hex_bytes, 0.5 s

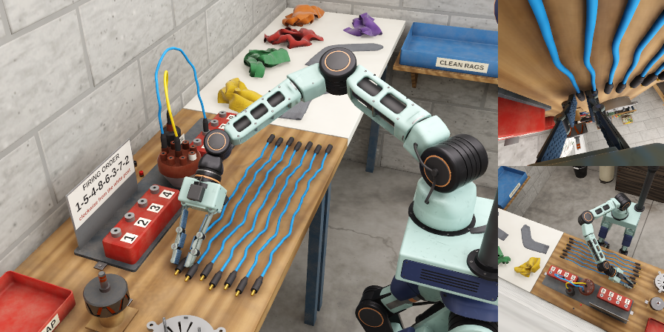R -170 902 951, -29 64 -71, 93 0 -37, 23. Base. Camera 924, -1 56 83, 100 2 0

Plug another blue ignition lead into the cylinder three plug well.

7FA8007FC800800804FFF800800800
